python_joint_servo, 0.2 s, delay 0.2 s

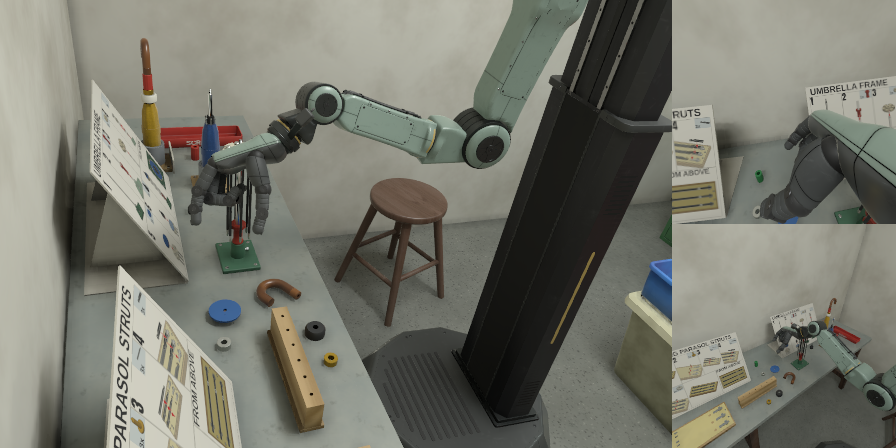R joints 1 5 103 19 -60 31, 661 98 213, 22 59 -77, 93 -36 -1, 59, tips 19 2 149, 19 108 150, 8 53 90, -13 48 80. Torso joints 735. Base. Camera 759 895 757, -29 -78 -55, -96 27 12
arm.servo_j([0.022, 0.089, 1.799, 0.325, -1.042, 0.547])
arm.gripper.move(0.059)
arm.move_thumb(0.019, 0.002, 0.149)
arm.move_index(0.019, 0.108, 0.150)
arm.move_middle(0.008, 0.053, 0.090)
arm.move_ring(-0.013, 0.048, 0.080)
torso.move(0.735)
base.move(0.000, 0.000, 0.000)

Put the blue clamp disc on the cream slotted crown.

arm.servo_j([-0.012, 0.022, 1.553, 0.277, -0.656, 0.656])
arm.gripper.move(0.066)
arm.move_thumb(0.019, -0.001, 0.149)
arm.move_index(0.019, 0.113, 0.150)
arm.move_middle(0.008, 0.053, 0.089)
arm.move_ring(-0.013, 0.048, 0.079)
